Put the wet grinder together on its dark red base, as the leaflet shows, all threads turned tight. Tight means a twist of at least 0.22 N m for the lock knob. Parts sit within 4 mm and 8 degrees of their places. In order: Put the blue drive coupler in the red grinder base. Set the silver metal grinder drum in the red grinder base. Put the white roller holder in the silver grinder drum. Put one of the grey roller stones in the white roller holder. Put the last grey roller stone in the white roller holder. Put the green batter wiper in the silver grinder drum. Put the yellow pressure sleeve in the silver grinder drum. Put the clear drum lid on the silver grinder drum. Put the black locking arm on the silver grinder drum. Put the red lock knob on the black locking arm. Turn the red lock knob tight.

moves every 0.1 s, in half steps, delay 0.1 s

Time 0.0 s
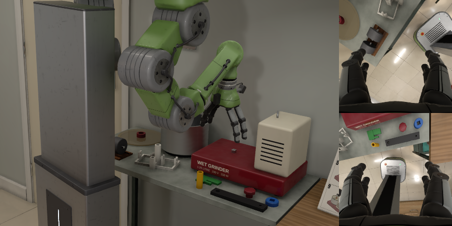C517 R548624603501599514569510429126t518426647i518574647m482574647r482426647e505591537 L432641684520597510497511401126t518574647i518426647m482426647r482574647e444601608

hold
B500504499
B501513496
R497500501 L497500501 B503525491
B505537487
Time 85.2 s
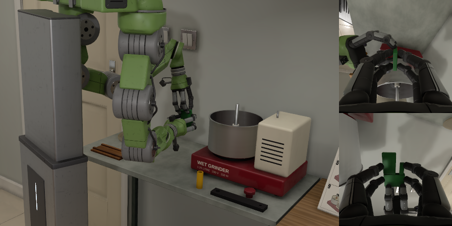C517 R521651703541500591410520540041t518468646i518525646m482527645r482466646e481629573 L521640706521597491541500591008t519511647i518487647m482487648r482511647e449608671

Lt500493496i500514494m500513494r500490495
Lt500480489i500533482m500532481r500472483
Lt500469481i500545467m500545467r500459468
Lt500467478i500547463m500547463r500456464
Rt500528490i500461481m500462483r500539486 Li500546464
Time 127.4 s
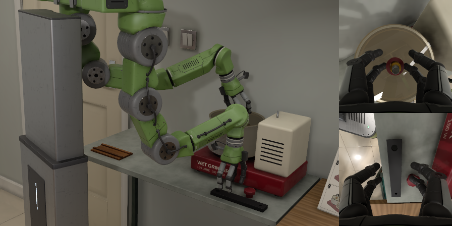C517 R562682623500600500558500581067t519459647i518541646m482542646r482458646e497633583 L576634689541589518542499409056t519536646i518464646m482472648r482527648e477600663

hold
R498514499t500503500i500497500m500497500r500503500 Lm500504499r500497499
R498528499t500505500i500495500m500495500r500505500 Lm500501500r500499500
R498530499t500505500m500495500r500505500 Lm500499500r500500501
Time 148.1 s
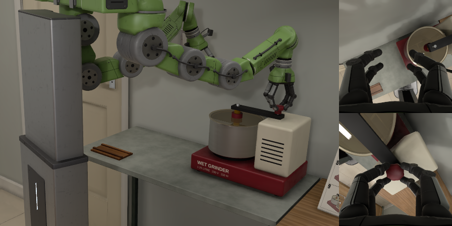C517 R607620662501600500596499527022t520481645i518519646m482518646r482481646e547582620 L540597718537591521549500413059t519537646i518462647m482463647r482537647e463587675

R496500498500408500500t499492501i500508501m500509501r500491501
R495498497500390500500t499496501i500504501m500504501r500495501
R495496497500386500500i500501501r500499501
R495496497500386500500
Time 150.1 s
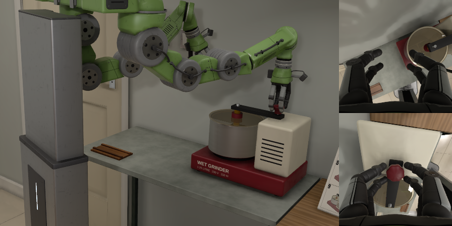C517 R607620662500600500464500407037t518474646i518527647m482527647r482474647e544573618 L540597718537591521549500413059t519537646i518462647m482463647r482537647e463587675

R496498498500386500500
R497498496500386500500
R496496498500394500500
R496498498500434500500
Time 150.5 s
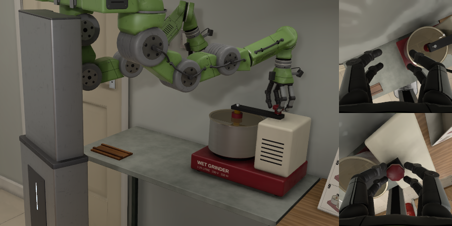C517 R607620662501600500548500412037t518474646i518527647m482527647r482474647e544568618 L540597718537591521549500413059t519537646i518462647m482463647r482537647e463587675

R496498498
hold
hold
hold
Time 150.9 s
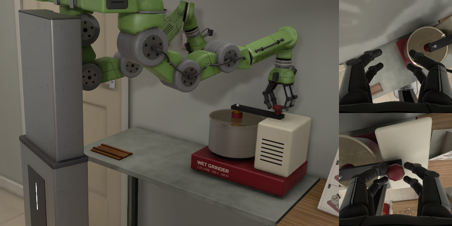C517 R607620662500600500571500430037t518474646i518527647m482527647r482474647e544567617 L540597718537591521549500413059t519537646i518462647m482463647r482537647e463587675

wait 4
R495500497t500504500i500494500m500494500r500506500
hold
R497500496t500504501i500494500m500494500
Rt500504501i500494500m500494500r500506500e502506501
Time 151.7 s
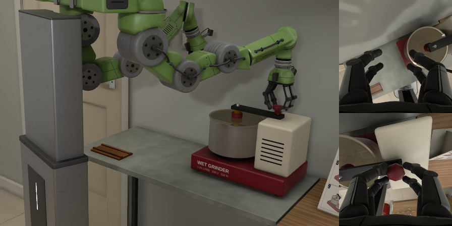C517 R607620662500600500571500430031t518477646i518523647m482523647r482477647e543567617 L540597718537591521549500413059t519537646i518462647m482463647r482537647e463587675

R496500498t500505500i500494500m500494500r500506500
R496500498500508500500t500500499i500499500m500494500r500502500
R496500498500550500500t500508497i500489496m500490496r500510496
R496500498500594500500t500521491i500471486m500472486r500527487
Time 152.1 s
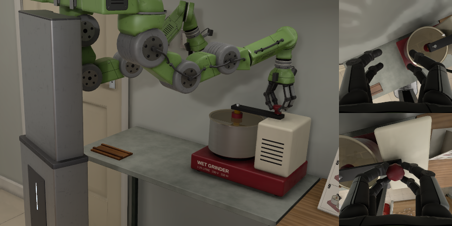C517 R607620662501600500570500428026t518479647i518520648m482519648r482481647e544568617 L540597718537591521549500413059t519537646i518462647m482463647r482537647e463587675

R496500498500612500500t500531485i500460477m500462477r500539477
R496498498501618498500t500532483i500457473m500460474r500541474
R499498497501618498500t499534481i500454469m500458471r500543471
R499498497500618500500t499535480i500452467m500457470r500544470
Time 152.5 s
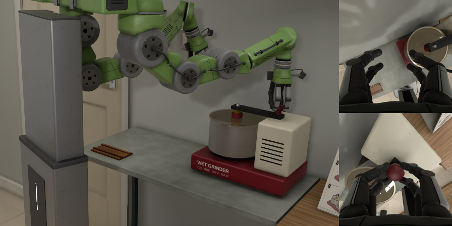C517 R606621662501600500498500400021t519481646i518518646m482514645r482485645e544573618 L540597718537591521549500413059t519537646i518462647m482463647r482537647e463587675

R499498497500618500500
R500498496500618500500
R498498495502618501500
R498498495501618498500
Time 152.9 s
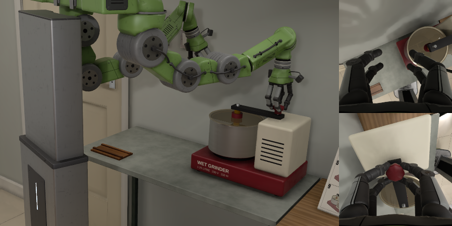C517 R606621663501600500421500439020t520482646i518518646m482514645r482485645e545577619 L540597719537591521549500413059t519537646i518462647m482463647r482537647e463587675

R498498495500618500500
R496498494502618501500
R497498492502618501500
R496498494500618500500
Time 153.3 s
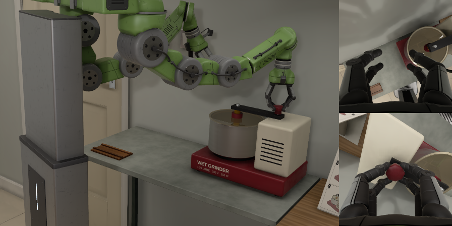C517 R607621663501600500403501525020t520482646i518518646m482514645r482485645e545580619 L540597719537591521549500413059t519537646i518462647m482463647r482537647e463587675

R495498493500618500500
R495498493501618498500
R495498493500618500500
R494498495500618500500
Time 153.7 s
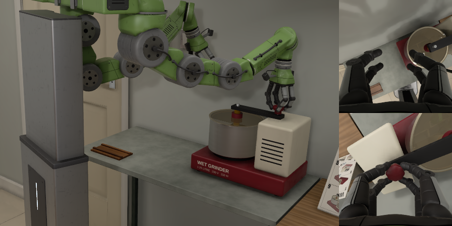C517 R607621663501600500459500591019t520483645i518518646m482514645r482485645e546582619 L540597719537591521549500413059t519537646i518462647m482463647r482537647e463587675

R494498495501618498500
R492498494501618498500
R493498496502618501500
R493498496502618501500t497532481i501452467m501457469r501543470
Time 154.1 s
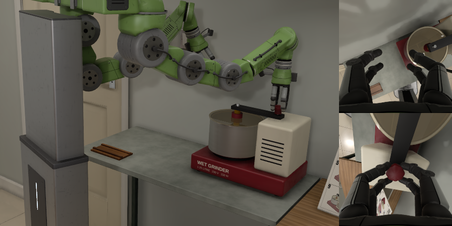C517 R607621662501600500546500589019t520484645i518518646m482514645r482486645e546583619 L540597718537591521549500413059t519537646i518462647m482463647r482537647e463587675

R493498496500618500500
R494498499498610499500
R494498499500568500500
Ri501453467m501457469r501543470
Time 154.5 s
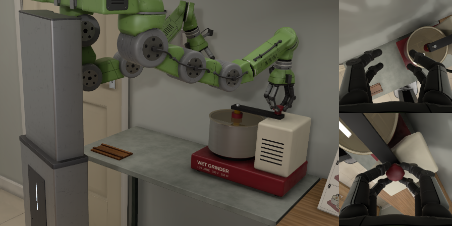C517 R607621662501600500598499521019t520483645i518518646m482514645r482485645e546583619 L540597718537591521549500413059t519537646i518462647m482463647r482537647e463587675

Ri501453467m501457469r501543470
Rt497530484i502456471m502461474r502539474
R494496499498500499500t498524488i501463479m501467480r501533481
Rt499509497i501486495m501487495r501512495
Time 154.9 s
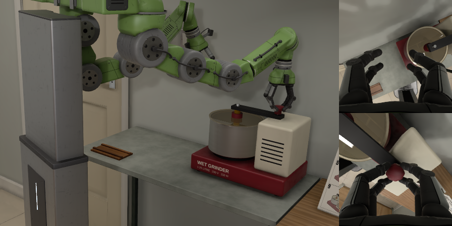C517 R607621662501600500599499511019t520483645i518518646m482514645r482485645e547583619 L540597718537591521549500413059t519537646i518462647m482463647r482537647e463587675

Rt500499500i500500501m500500501r500500501
R494496499t500499500i500501500m500501500r500499500
Rt500499500i500501500r500499500
Rt500499499i500501499m500501499r500499499
R496496500500492500500t499495500i500504500m500506500r500493500
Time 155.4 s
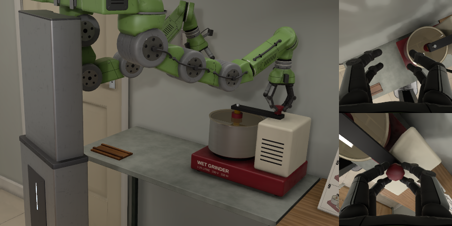C517 R607621662501600500599499511025t521480646i518521647m482517646r482483646e546583620 L540597718537591521549500413059t519537646i518462647m482463647r482537647e463587675

R496496500500450500500t498492500i500506499m500510500r500490500
R496496500500404500500t498492501i500506500m500511500r500489501
R495498497500386500500t499497501i500503500m500506500r500495501
R496498496500384500500m500502500
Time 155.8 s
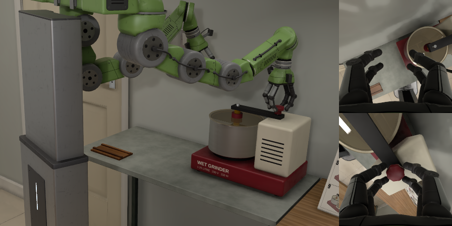C517 R607620663501600500588499547037t519473646i518526646m482525646r482474646e546582620 L540597718537591521549500413059t519537646i518462647m482463647r482537647e463587675

R496498496500382500500t500502500m500499500r500501500
R496496496500382500500t500501500i500499500
R496498496498382499500
R496498498498382499500
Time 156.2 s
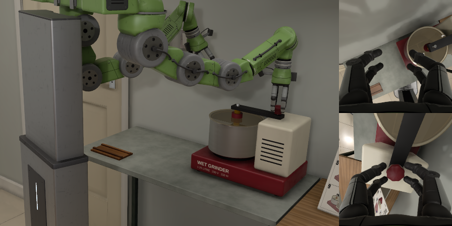C517 R607620662501600500519499598038t519473647i518527647m482527646r482473647e546582619 L540597718537591521549500413059t519537646i518462647m482463647r482537647e463587675

R496498500500382500500
R496496498500384500500
R496498496500384500500
R496498496498382499500
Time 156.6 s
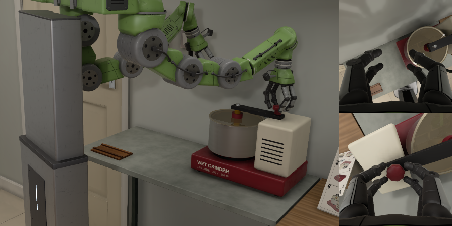C517 R607620662501600500435500576037t519473647i518526647m482526646r482473647e546580619 L540597718537591521549500413059t519537646i518462647m482463647r482537647e463587675

R496498498498382499500
R496498498500384500500e500490500
R496498498500384500500
R496498498500382500500
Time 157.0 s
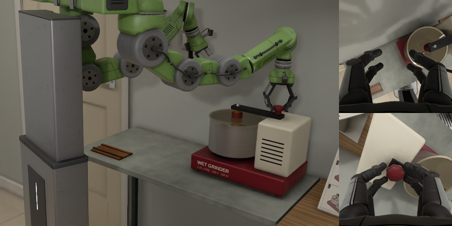C517 R607620662501600500400501497037t519473647i518526647m482526646r482473647e545578619 L540597718537591521549500413059t519537646i518462647m482463647r482537647e463587675

R496498498500382500500
R496498498500382500500
R496496498498382499500
R496496498499382497500
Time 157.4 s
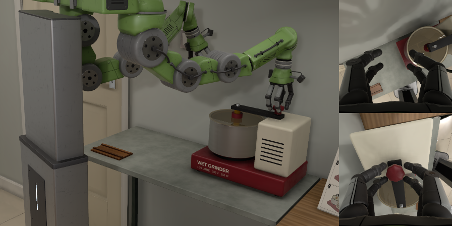C517 R607621662500600500441500420037t519473647i518526647m482526646r482473647e545575618 L540597718537591521549500413059t519537646i518462647m482463647r482537647e463587675

R495498497500384500500e496488498
R496498496500384500500
R497498496500382500500
R496500498500390500500
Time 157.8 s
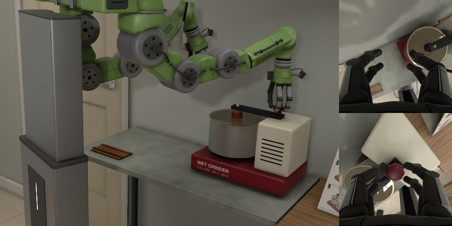C517 R607620662501600500526500403037t519473647i518526647m482526646r482473647e544571618 L540597718537591521549500413059t519537646i518462647m482463647r482537647e463587675

R498498499500432500500
R496498498
hold
R496498498
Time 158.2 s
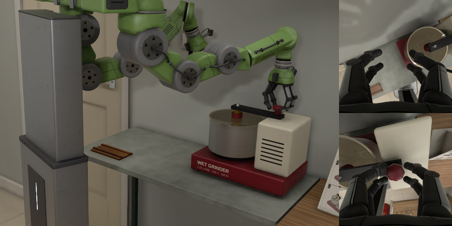C517 R607620662501600500571499430037t519473647i518526647m482526646r482473647e543568617 L540597718537591521549500413059t519537646i518462647m482463647r482537647e463587675

Rt500503500i500497500m500498500r500503500
Rt500505500i500495500m500496500r500505500
R496500498t500505500r500505500
Rt500505500i500495500m500496500r500505500
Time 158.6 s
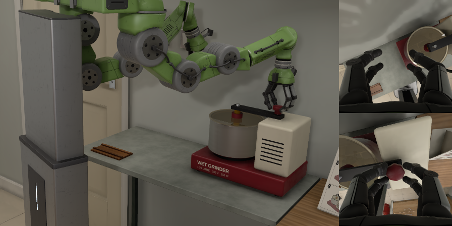C517 R607620662501600500571499429030t519477647i518523647m482524646r482476647e543568617 L540597718537591521549500413059t519537646i518462647m482463647r482537647e463587675

Rt500505500i500495500m500496500r500505500
Rt499500500i500498500m500496500r500505500
R497498496500508500500t500499500i500501500m500496501r500505500
R497500496500548500500m500496501r500501500
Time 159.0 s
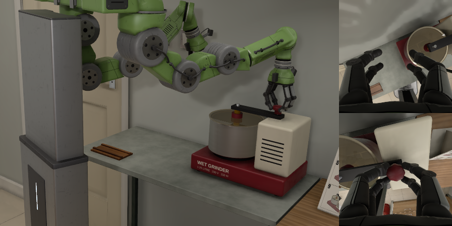C517 R607621662501600500570499429026t518479647i518521647m482520646r482481647e543568617 L540597718537591521549500413059t519537646i518462647m482463647r482537647e463587675

R497500496500594500500t500502499i500498499m500499500r500502499
R496500498500614500500t500516494i500478492m500481492r500520491
R498498499501618498500t500529486i500461479m500465479r500537479
R499498497501618498500t500537479i500452468m500456469r500546468
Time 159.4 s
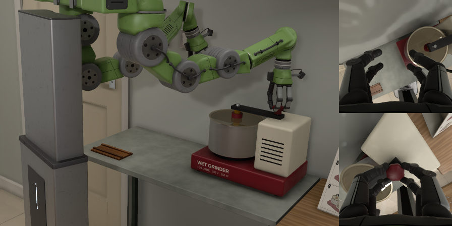C517 R606621662501600500508500400024t519480646i518520646m482516646r482484646e544572618 L540597718537591521549500413059t519537646i518462647m482463647r482537647e463587675

R500498496500618500500m500459471r500544469
R500496496500618500500m500460473r500543470
R500496496501618498500
R499496493503618499500
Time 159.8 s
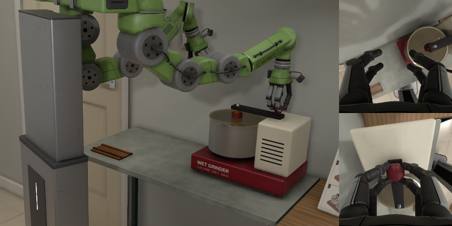C517 R606621663501600500427500431021t520482645i518519646m482513644r482486645e545576619 L540597719537591521549500413059t519537646i518462647m482463647r482537647e463587675

R499496493502618501500
R497496492500618500500
R497496492500618500500
R496496491500620500500
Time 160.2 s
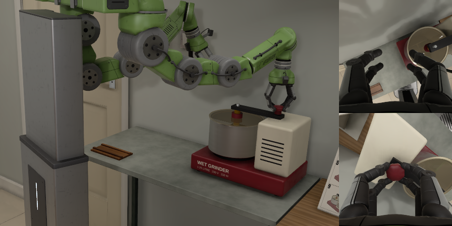C517 R607621663501600500401501514021t520482645i518519646m482513644r482486645e545579619 L540597719536591521549500413059t519537646i518462647m482463647r482537647e463587675

R495496493500620500500
R493496492503618499500
R493496492501616498500
R492496494500618500500
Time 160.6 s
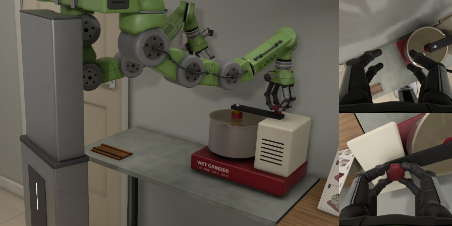C517 R607621663501600500450500586021t520482645i518519646m482513644r482487645e546581619 L540597719536591521549500413059t519537646i518462647m482463647r482537647e463587675

R492496494500618500500t498533481m501461473r501541471
R491496496502618501500
R491496496501618498500
R492496498501618498500
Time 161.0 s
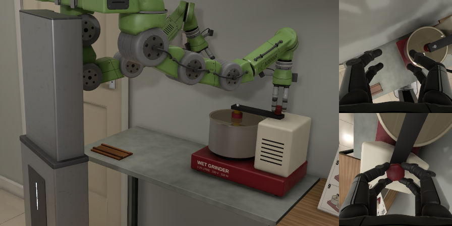C517 R607621662500600500536500593021t519482645i518519646m482514644r482487645e546582619 L540597718537591521549500413059t519537646i518462647m482463647r482537647e463587675

R492496498500618500500
R492496498500618500500
R494496499500610500500
R494496499500568500500
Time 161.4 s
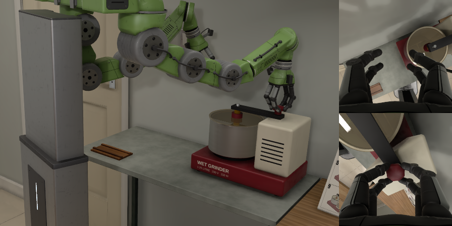C517 R607621662500600500595499530021t519482645i518519646m482513644r482487645e546583619 L540597718537591521549500413059t519537646i518462647m482463647r482537647e463587675

R496496500501524498500
hold
Ri501453468m501461474r501541472
Rt499526487i501462479m501469482r501533481
Rt500509496i500485495m500488495r500512495
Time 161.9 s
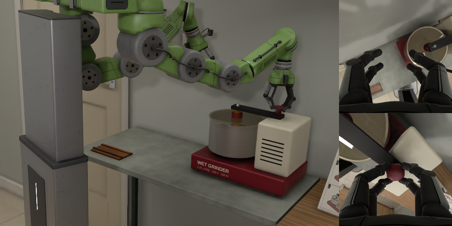C517 R607621662501600501600499510022t519482645i518519646m482514645r482486645e546583619 L540597718537591521549500413059t519537646i518462647m482463647r482537647e463587675

R496494500t500499500i500500501m500501500r500500501
Rt500499500i500501500r500499500
Rt500499500i500501500m500501500
Rt500499499i500502499m500501499r500499499
R495496502500490500500t499495500i500505500m500507500r500494500
R495496502500448500500t499494500i500506500m500510501r500490500
